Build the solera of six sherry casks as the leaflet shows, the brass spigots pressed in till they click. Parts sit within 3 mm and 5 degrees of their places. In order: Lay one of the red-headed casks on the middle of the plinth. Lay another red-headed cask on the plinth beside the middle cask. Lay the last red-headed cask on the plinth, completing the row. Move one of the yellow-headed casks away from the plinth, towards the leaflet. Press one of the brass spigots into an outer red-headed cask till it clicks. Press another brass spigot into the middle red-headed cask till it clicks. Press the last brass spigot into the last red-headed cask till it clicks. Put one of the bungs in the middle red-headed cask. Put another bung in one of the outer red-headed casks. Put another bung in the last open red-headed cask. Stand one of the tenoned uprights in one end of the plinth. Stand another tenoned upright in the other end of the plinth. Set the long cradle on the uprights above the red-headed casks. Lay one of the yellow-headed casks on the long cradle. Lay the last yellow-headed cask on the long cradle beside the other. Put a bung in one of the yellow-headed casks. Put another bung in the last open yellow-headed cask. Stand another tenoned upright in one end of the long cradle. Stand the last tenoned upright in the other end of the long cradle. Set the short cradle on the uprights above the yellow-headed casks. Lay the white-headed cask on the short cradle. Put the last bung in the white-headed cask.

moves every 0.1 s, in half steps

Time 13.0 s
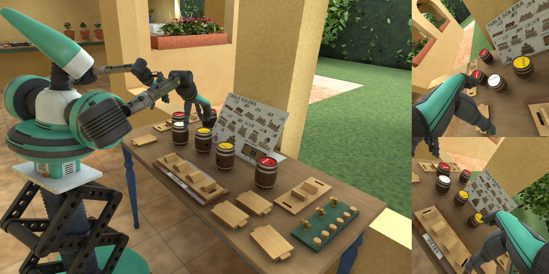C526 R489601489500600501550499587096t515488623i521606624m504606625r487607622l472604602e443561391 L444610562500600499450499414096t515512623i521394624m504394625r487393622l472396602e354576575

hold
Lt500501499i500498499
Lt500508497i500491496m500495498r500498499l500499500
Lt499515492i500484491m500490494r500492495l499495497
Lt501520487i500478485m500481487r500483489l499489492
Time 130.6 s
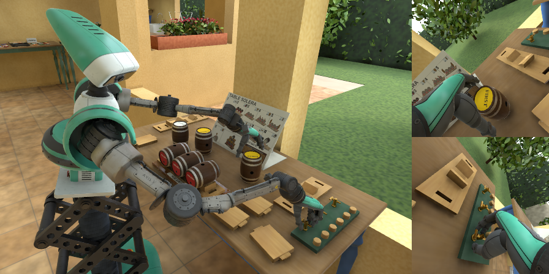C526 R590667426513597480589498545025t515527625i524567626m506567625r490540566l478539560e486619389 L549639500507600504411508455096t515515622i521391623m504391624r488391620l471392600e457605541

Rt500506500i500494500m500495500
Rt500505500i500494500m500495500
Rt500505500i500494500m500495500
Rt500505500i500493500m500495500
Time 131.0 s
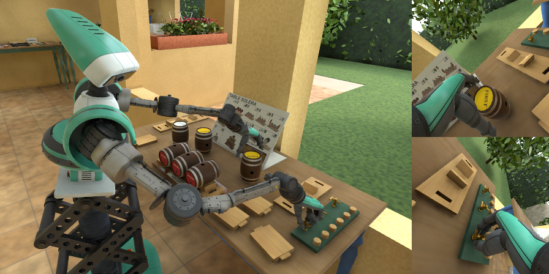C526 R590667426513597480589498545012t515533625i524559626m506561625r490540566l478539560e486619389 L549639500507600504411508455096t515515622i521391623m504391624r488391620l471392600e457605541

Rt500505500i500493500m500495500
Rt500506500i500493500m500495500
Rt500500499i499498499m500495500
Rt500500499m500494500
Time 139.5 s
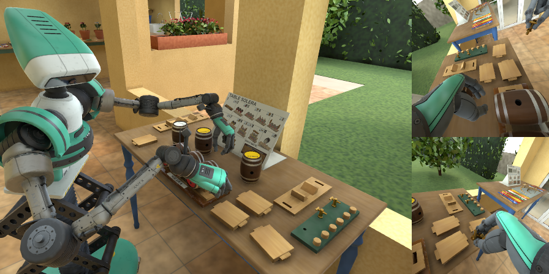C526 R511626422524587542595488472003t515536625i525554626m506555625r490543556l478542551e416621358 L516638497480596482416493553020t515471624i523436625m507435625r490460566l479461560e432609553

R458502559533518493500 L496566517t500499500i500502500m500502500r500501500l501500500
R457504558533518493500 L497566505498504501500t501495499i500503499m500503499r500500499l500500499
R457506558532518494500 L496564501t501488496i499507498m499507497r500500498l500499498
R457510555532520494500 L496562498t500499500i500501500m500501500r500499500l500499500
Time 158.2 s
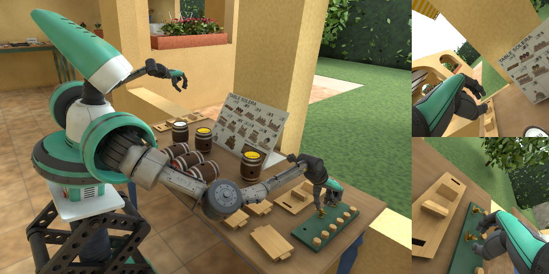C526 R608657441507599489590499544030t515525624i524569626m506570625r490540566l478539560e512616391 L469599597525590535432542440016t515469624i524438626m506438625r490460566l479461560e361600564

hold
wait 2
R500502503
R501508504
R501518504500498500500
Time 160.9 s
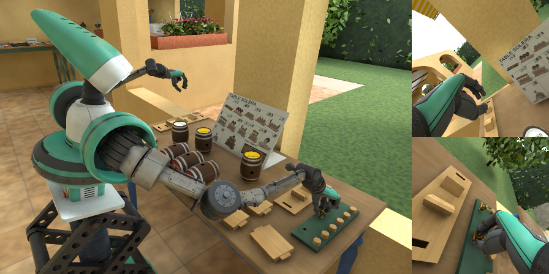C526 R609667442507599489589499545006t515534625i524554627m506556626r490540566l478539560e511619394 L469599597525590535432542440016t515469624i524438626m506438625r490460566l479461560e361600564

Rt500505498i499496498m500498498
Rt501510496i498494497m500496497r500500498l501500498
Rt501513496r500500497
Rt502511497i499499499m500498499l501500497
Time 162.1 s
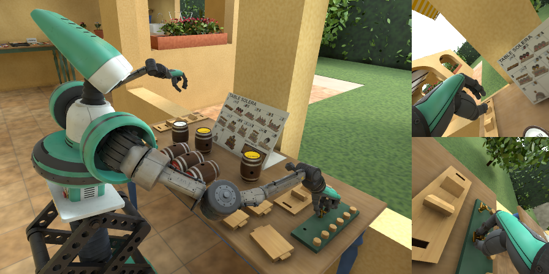C526 R609666443507599489589499545004t515533625i524550626m506555625r490540558l479541553e511618394 L469599597525590535432542440016t515469624i524438626m506438625r490460566l479461560e361600564

R499472498
R499464498r499501499l500501499
R500460500t502512497
R500464500t502513496i499497498m500497499r500501499l500501499
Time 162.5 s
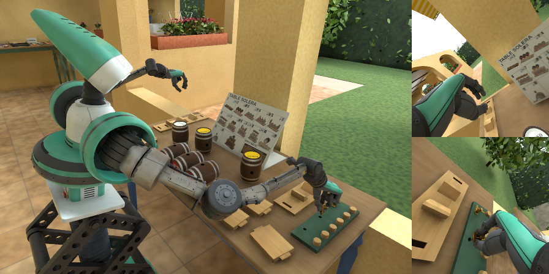C526 R609659442507599489589499545004t515534625i524550626m506555625r490541557l478542552e512617393 L469599597525590535432542440016t515469624i524438626m506438625r490460566l479461560e361600564

R500472500t502514495i498497498m500496498r500501499
R500482500t502510497i499498499m500498499l500500499
Rt502509497r500501499
hold
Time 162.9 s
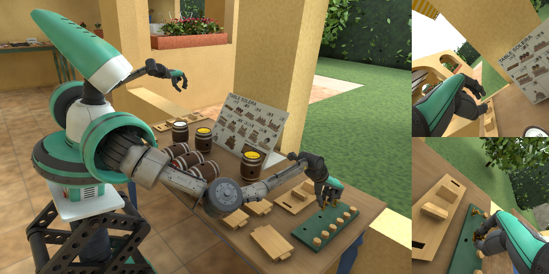C526 R609655442507599489589499545004t515534624i524551626m506555625r490542556l478542551e512615393 L469599597525590535432542440016t515469624i524438626m506438625r490460566l479461560e361600564

Rt502510497
hold
hold
R500478503
R502458506e508478504
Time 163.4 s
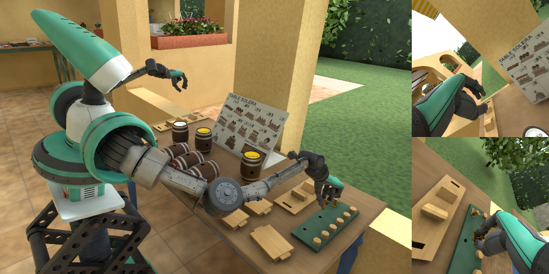C526 R609653443507599489589499545004t515534624i524551626m506555625r490542556l478542551e512615393 L469599597525590535432542440016t515469624i524438626m506438625r490460566l479461560e361600564

R504446507
R502450506
R500470503500498503500
hold
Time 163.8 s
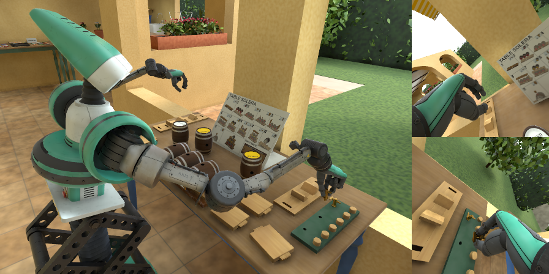C526 R609645443506599489589500545004t515534624i524550626m506555625r490542556l478542551e514611394 L468599597525590535432542440016t515469624i524438626m506438625r490460566l479461560e361600563

hold
hold
R500498500
Rt503510497 B493503492
B480509478
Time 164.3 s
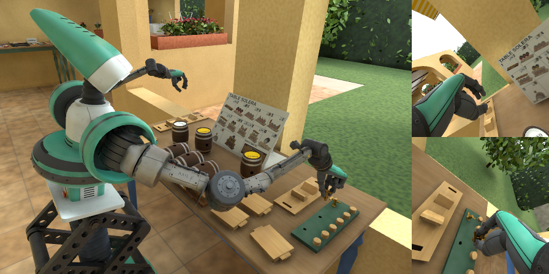C526 R609645442505599489589500545004t515534624i524551626m506555625r490542556l478542551e513611393 L469599597525590535432542440016t515469624i524438626m506438625r490460566l479461560e361600563

B466517461
B456522449
B449526441
B447527439
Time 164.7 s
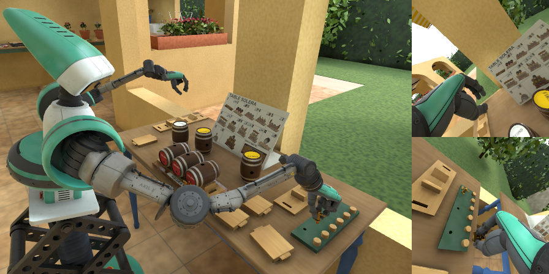C526 R588645410504599488595500532004t515534624i524551626m506555625r490542556l478542551e487611375 L470598582530590531424542450016t515469624i524438626m506438625r490460566l479461560e360600564

B450526441
B457522449
B467516461
B480509477
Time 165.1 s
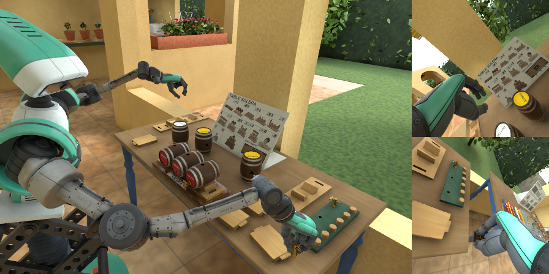C526 R561644379503599488598499518004t515534624i524551626m506555625r490542556l478542551e456611359 L470598567534590526418543462016t515469624i524438626m506438625r490460566l479461560e358600565

hold
hold
hold
hold
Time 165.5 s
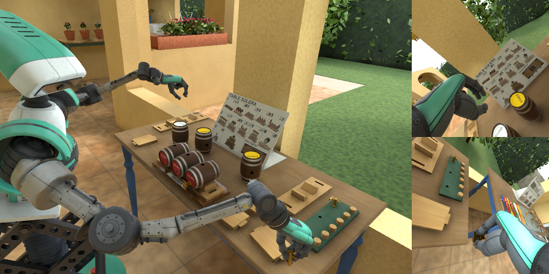C526 R560646376502599488599500517004t515534624i524551626m506555625r490542556l478542551e453611358 L472599565534590526417542463016t515469624i524438626m506438625r490460566l479461560e358600565

hold
hold
hold
hold
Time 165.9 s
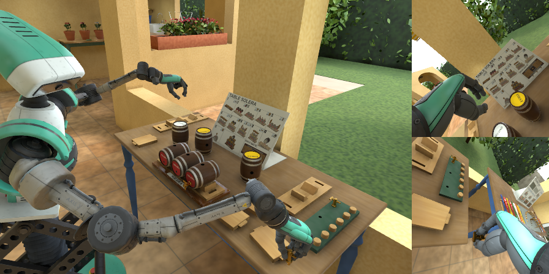C526 R559645376502599488599500517004t515534624i524551626m506555625r490542556l478542551e453611358 L470599565535590526417542463016t515469624i524438626m506438625r490460566l479461560e358600565

R485508495494496502500 L512504495497504503500
R463516487484490503500 L523506491497508505500
R434528475471482506500 L539510478495514510500
R412534467461476510500t504512497 L550514463492520512500
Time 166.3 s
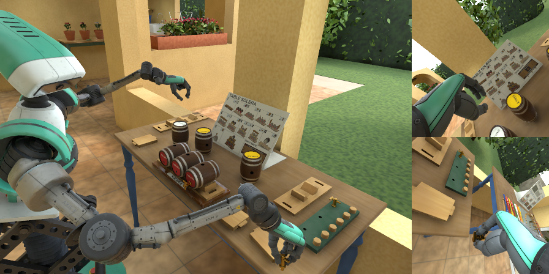C526 R552648373501597477597504523004t515534624i524551626m506555625r490542556l478542551e449612352 L475600563532592522414538467016t515469624i524438626m506438625r490460566l479461560e364602564

R398532460454472510500t504513496i499497498m500497499 L555518451490526516500
R391524459448468510500t504514496i499497498 L553522448490530516500
R392518463444466511500t503514496i499497498 L547524444490532516500
R398512469444468511500t503513496i499497498 L543530445490532516500
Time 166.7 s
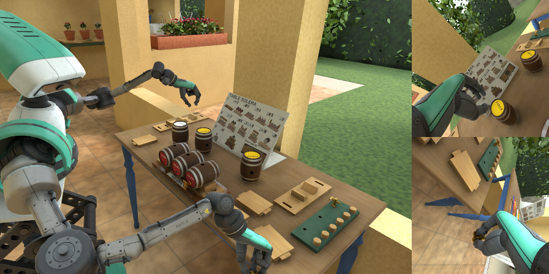C526 R531654364505583444590521539004t516534624i524551626m506555625r490542556l478542551e436608336 L486605551524597509405525483016t515469624i524438626m506438625r490460566l479461560e377603560

R408506476445468513500i499497498 L540532445490532516500
R417502479445468513500 L537536445489532518500
R423496487442468512500 L533536446489532518500
R428492493442468512500 L530538449490532516500
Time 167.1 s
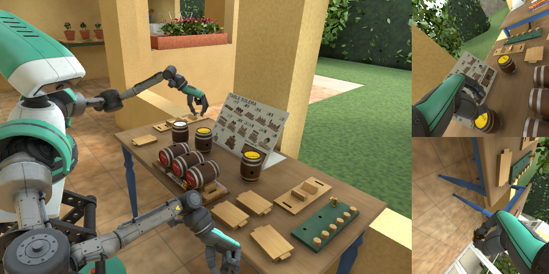C526 R513654359516555418577545545004t516534624i524551626m506555625r490542556l478542551e429601329 L493613539512599497401512505016t515469624i524438626m506438625r490460566l479461560e388604555

R435486500444468511500 L527538451489532515500
R439484505444468511500 L522538452489532515500
R444482514444466511500 L519540455490532516500
R447480521444466511500 L518544456490532516500
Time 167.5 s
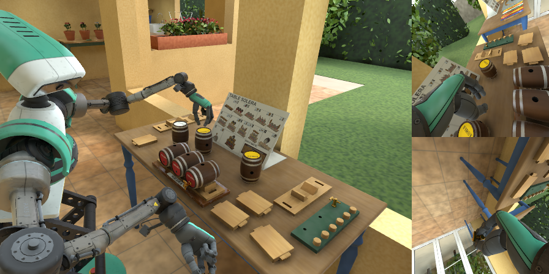C526 R501650360534522409563567539004t516534624i524551626m506555625r490542556l478542551e427599327 L497621529499599489404502527016t515469624i524438626m506438625r490460566l479461560e398605548

R451478529442468509500 L515548459489532518500
R453478537442468509500 L512550461490532516500
R456478548444468511500 L508556467492528515500
R459478556444468511500 L506564474492522512500
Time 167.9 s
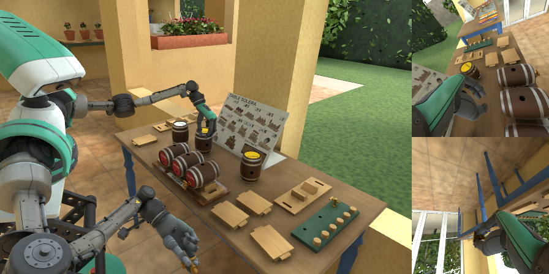C526 R492644368555489417550584522004t516534624i524551626m506555625r490542556l478542551e428605329 L500632521483597484413493549016t515469624i524438626m506438625r490460566l479461560e407604539

R461480565442468509500 L503568482495516510500
R461484572444468508500e519548531 L501568489
R462486579444466508500e513558537 L498566494500504500500
R463488586444466508500e493580538 L497564497
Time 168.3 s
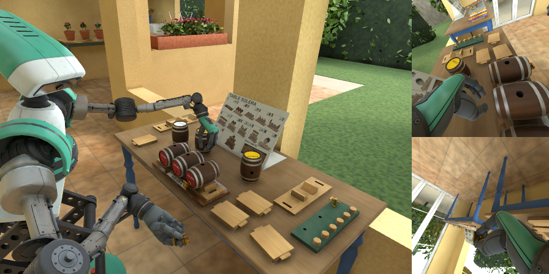C526 R485639384574464443542591497004t516534624i524551626m506555625r490542556l478542551e431615335 L500646518478596483417491555016t515469624i524438626m506438625r490460566l479461560e409608534

R461496593444466511500e478592542 L497562497500500500500
R461498599442468509500e480582548 L499556498
R462504606442466509500e477578553 L497546497
R462508613442466509500e464580554 L499534498
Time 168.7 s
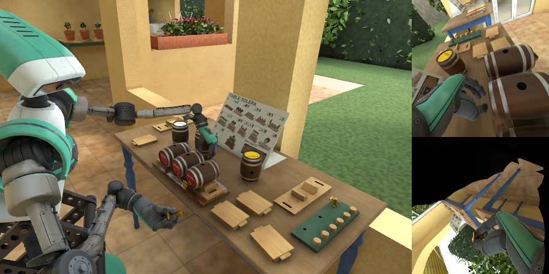C526 R477638405586454479539587470004t516534624i524551626m506555625r490542556l478542551e427633345 L499658517478596483417491555016t515469624i524438626m506438625r490460566l479461560e409612532

R459516616444466508500e449580557 L497520500
R458518620444466508500e440574559 L498506501
R458524620445466510500e453560559 L500500500
R459530622445466510500e478544561 L500500500
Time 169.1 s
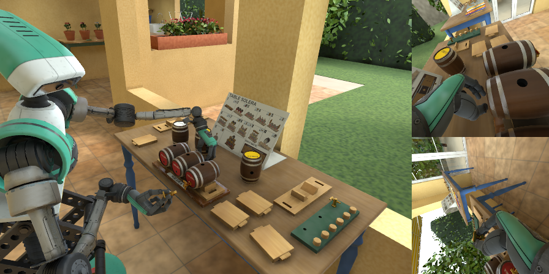C526 R469642431590459517543573447004t516534624i524551626m506555625r490542556l478542551e417648358 L499660517478596483417491555016t515469624i524438626m506438625r490460566l479461560e408613532

R460536620447466508500
R463538620448468507500
R465542619450468509500
R469546618451470510500
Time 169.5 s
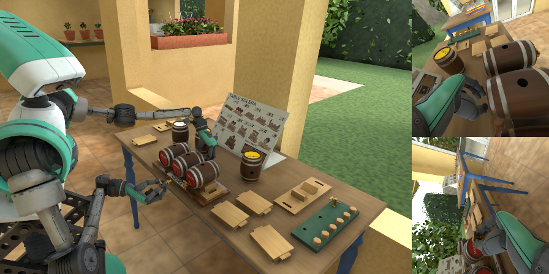C526 R461650458584477549553554434004t516534624i524551626m506555625r490542556l478542551e416654372 L499661517478596483417491555016t515469624i524438626m506438625r490460566l479461560e408613532

R479546615455472509500
R491542607461476507500
R506530587473482505500
R516520562483488504500
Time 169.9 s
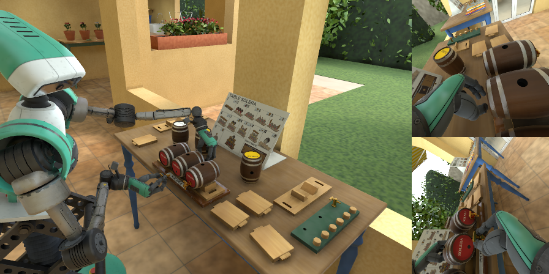C526 R458659481576496565562538431004t516534624i524551626m506555625r490542556l478542551e417656386 L499661517478596483417491555016t515469624i524438626m506438625r490460566l479461560e408613532

R521510537
R518504519497498503500
R512500508
R505498503t502510497i499499499m500498499
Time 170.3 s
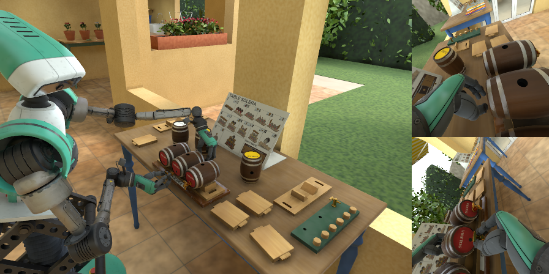C526 R462661486574499567563536431004t516534624i524551626m506555625r490542556l478542551e418656391 L499661517478596483417491555016t515469624i524438626m506438625r490460566l479461560e408613532

R503498500
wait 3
R500500500
hold
R501498502 L499500498
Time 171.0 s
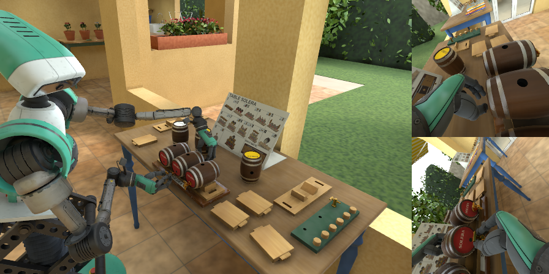C526 R462661487574499567563536431004t515534624i524551626m506555625r490542556l478542551e419656391 L499661517478596483417491555016t515469624i524438626m506438625r490460566l479461560e408613532

R504498502500500497500 L496500498
R505498503499500496500 L493500495
R505498503499498496500 L493502495
L493502495
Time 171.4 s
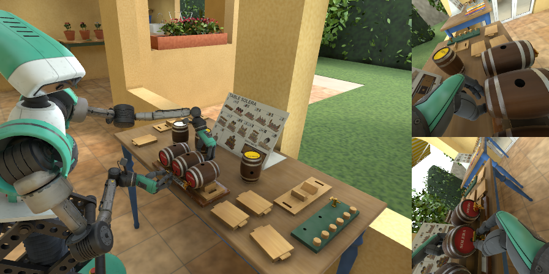C526 R463660487574498568564534431004t515534624i524551626m506555625r490542556l478542551e419655391 L498661516478596483417491555016t515469624i524438626m506438625r490460566l479461560e407615533

R503498500 L495500497
hold
L499500498
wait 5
R499500498
hold
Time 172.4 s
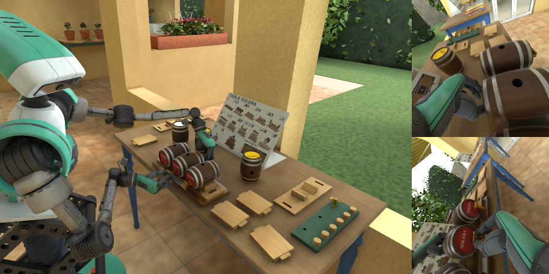C526 R463660487573498568564534432004t515534624i524551626m506555625r490542556l478542551e420655391 L497661516478596483417491555016t515469624i524438626m506438625r490460566l479461560e406615534

hold
hold
R500500500502500499500
hold
R501498502
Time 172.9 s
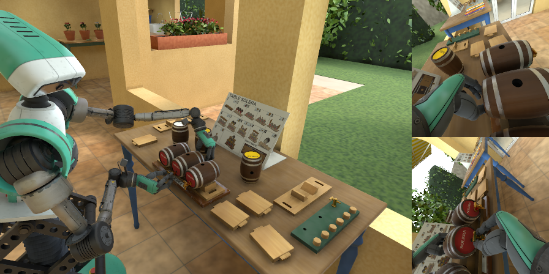C526 R463660487573497568565534432004t515534624i524551626m506555625r490542556l478542551e419655391 L497661516478596483417491555016t515469624i524438626m506438625r490460566l479461560e406615534

R503498503501502502500
R505498506
R505500506
R505498506
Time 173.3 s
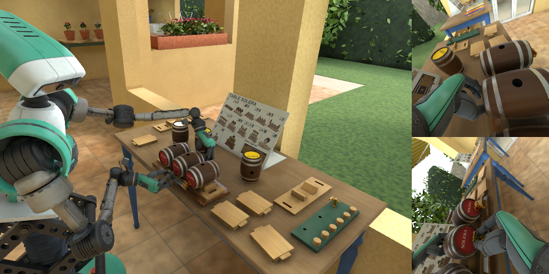C526 R465660488574497567564535431004t515534624i524551626m506555625r490542556l478542551e419655392 L497661516478596483417491555016t515469624i524438626m506438625r490460566l479461560e406615534

R507500505
R507500505
R505500503
R503498503
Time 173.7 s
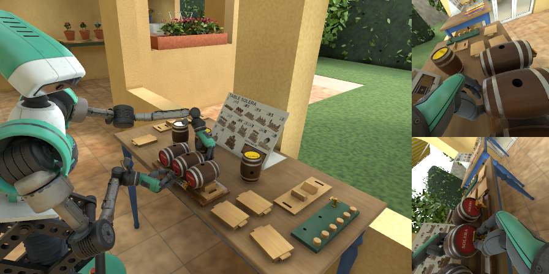C526 R466660489574497567564535431004t515534624i524551626m506555625r490542556l478542551e420655393 L497661516478596483417491555016t515469624i524438626m506438625r490460566l479461560e406615534

R501498502
hold
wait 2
R504498505499500498500
R509498508
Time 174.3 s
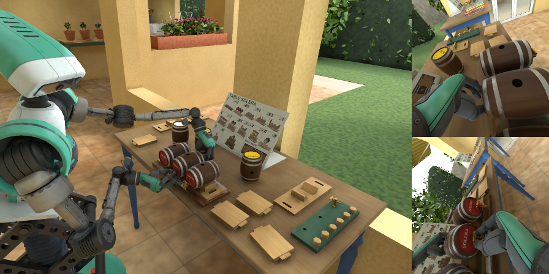C526 R466660490574497567564534431004t515534624i524551626m506555625r490542556l478542551e420655394 L497661516478596483417491555016t515469624i524438626m506438625r490460566l479461560e406615534

R512498511500502497500 L499498498
R512500511 L495498497
R513498510 L492500494
R515498511t502512496i500498498m499497499 L489500491
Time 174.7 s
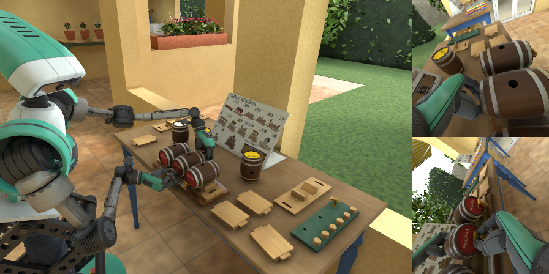C526 R468660491575496567564534431004t516534624i523550626m506555624r490542556l478542551e420655395 L497661516479596483417491555015t513467624i523437626m506438625r490460566l479461560e406616534

R516498513t502513496 L490502488
R516498513t502514496 L488502486t504503501i501502499e492502509
R516498513t501513496i499497498m500496499
R513496512i499497498 Lt506505501
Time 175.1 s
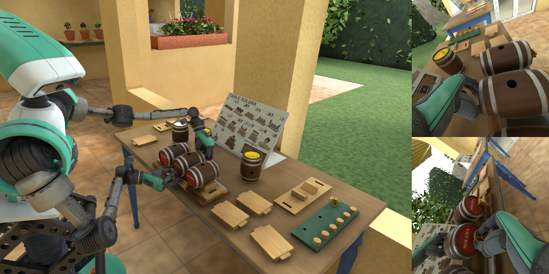C526 R469660492575497566563534430003t515533624i523548625m506554623r490542556l478542551e421655396 L497660516480596483416492554014t512465623i522435626m506438625r490460566l479461560e405616536

R506496508500498500500i499497498 L494504490i502504499
R501496502 L498504494t507506502
R495498497 L500504497t508507502i502505499
R491498492 L503502500
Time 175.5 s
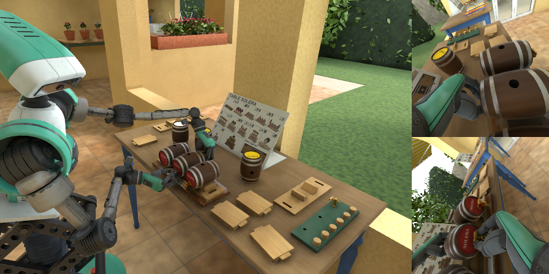C526 R468660491574497567564534431003t515533624i524549625m506554624r490542556l478542551e421655395 L497661516478596483417491555016t515469624i524439625m506438625r490460566l479461560e406615535

R490498495 Lt506505501
Rt501511497i499498499m500497499 Li500499500
Rt501510498i499499499 Lt501501500i500498501
Ri499499499
Rt501511497i499498498 Lt499500500
R497500500t501510497 Lt499500500i499500500
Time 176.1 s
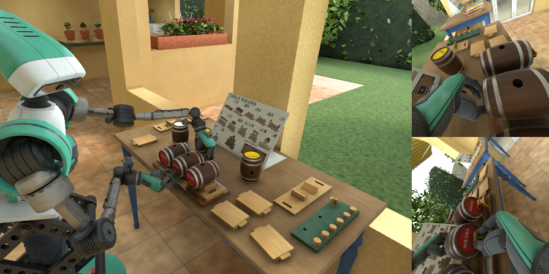C526 R467660490574497567564534431004t515533625i523549625m506555624r490542556l478542551e420655394 L498661516478596483417491555019t518471625i524438626m506438625r490460566l479461560e406615534

Ri499498499 Lt498499500
hold
Lt498498500
Rt501511497i499497498m500496498
Rt501512496i499497498
Rt501513496i499497498m500495498
Rt501509498m500496499
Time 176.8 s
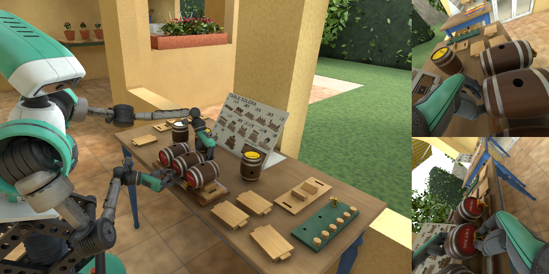C526 R467660490574497567564534431003t515534625i523550625m506555624r490542556l478542551e420655394 L498661516478596483417491555017t516469625i523438625m506438625r490460566l479461560e406615534

Rt500503500i500499500m500499500 L501494502
Rt500499500i500501500m500501500 L503490503
Rt500499500i500502501m500502500 L504482505
Rt500498500m500502500 L505476506
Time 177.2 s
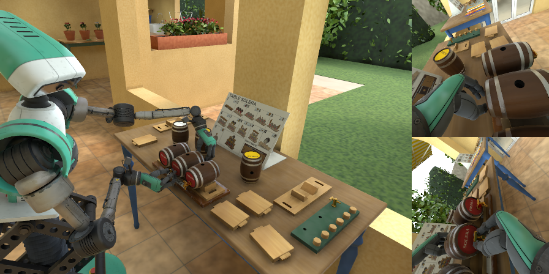C526 R467660490574496567564534431006t515532625i523551626m506556625r490542556l478542551e420655394 L498659517478596483417491555017t516469625i523438625m506438625r490460566l479461560e407614534

Rt500497500i500503501m500503500 L506464508
Rt500494499i500508500m500506500r500499501l500499501 L507452505
Rt501489499i500520498m500512500r500497503 L505442503
Rt500492500i500521497m500509501r500498506l501498505 L505436503
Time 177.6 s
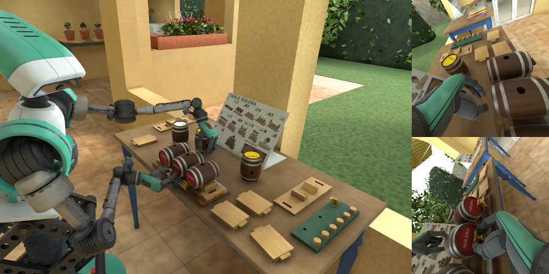C526 R467660490574497567564534431024t515524624i523562625m506565625r490540558l478541552e420655394 L500649518478596483417491555017t516469625i523438625m506438625r490460566l479461560e409609534

R497498497t500497500i500513499l501499503 L503438503
R493498495t500502500i500502500l501499503 L503444503
R484498490i501497501r500500502l501499504 L501458502
R476498484t500502500r500500502e498500488 L501472502
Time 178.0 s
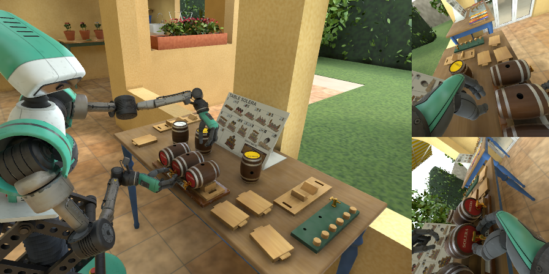C526 R464660489574497567564534431029t515524624i524569625m506568626r490540563l479539557e420655393 L500638518478596483417491555017t516469625i523438625m506438625r490460566l479461560e410604534

R466498479r500500502l500500504 L500486500
R462498477r500500502l500500502
R465498480r500500502
R476498484
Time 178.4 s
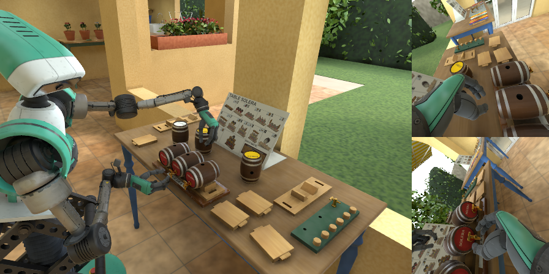C526 R457660485574497567564534431028t515525624i524568625m506568626r490540565l479539560e418656390 L500637518478596483417491555017t516469625i523438625m506438625r490460566l479461560e411603534

R487500490
R493500495
R497498500
hold
hold
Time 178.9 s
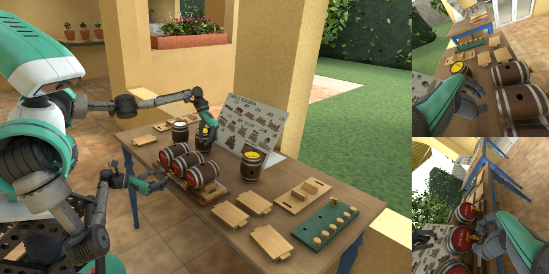C526 R456660484574497567564534431028t515525624i524568625m506568626r490540566l479539560e417656389 L500637518478596483417491555017t516469625i523438625m506438625r490460566l479461560e411603534

hold
L501502507500496500500
L500502513502492499500
L495496525503484495500
L486484536505478490500
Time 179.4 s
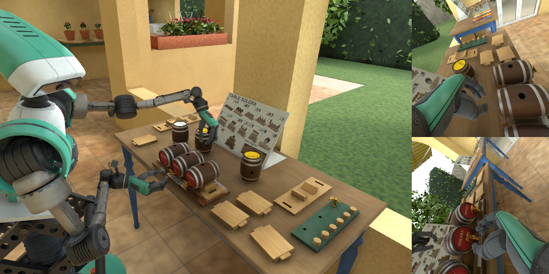C526 R456660484574497567564534431028t515525624i524568625m506568626r490540566l479539560e417656389 L500637521480597483414492550017t516469625i523438625m506438625r490460566l479461560e409605536

L475470545507472486500
L466460547510470484500e431514564
L464454547511470482500e428506561
L462454545511470482500
